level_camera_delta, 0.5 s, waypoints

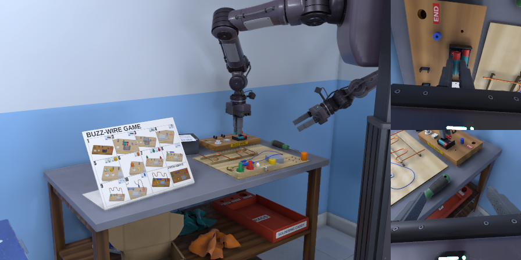R 439 371 1650, -84 55 7, 9 0 100, 110. L 181 396 1648, 1 100 0, 58 -1 -81, 10. Base. Camera 459, 0 23 97, 100 0 0

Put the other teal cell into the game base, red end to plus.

R500500499 L497503505500500500490 B500500500
